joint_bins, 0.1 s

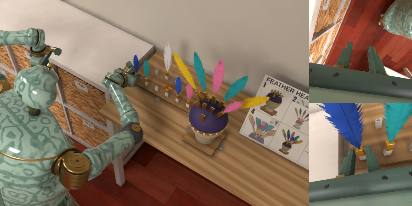R joints 88 0 -78 74 39 -81 -89, 719 83 59, 82 16 -55, 19 -98 0, 23. L joints 118 79 -74 137 159 -133 48, 377 317 164, 0 0 -100, -88 -47 0, 34. Torso joints 149. Base. Camera -151 -930 1546, 43 44 -79, 71 -70 0

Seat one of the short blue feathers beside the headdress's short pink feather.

128 128 128 127 128 129 128 53 128 128 128 128 128 128 128 78 128 128 128 128
